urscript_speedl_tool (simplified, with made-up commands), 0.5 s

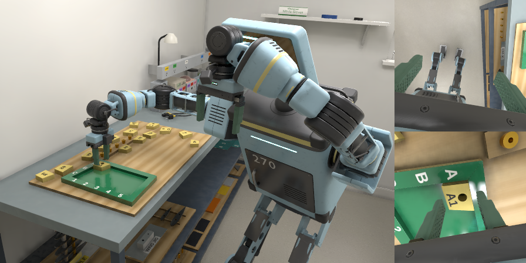R -353 612 1178, 0 100 -1, 42 1 91, 49. L 70 288 797, 0 100 -1, -74 0 68, 110. Base. Camera 1513, 2 37 93, 100 -6 0

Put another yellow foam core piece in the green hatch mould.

right: speedl(in_tool([-0.066, 0.175, -0.036, 0.00, 0.00, 0.45]), a=5)
right: rq_move(125)
left: speedl(in_tool([0.000, 0.000, 0.000, 0.00, 0.00, 0.00]), a=5)
left: rq_move(0)
set_base([0.000, 0.000, 0.000])
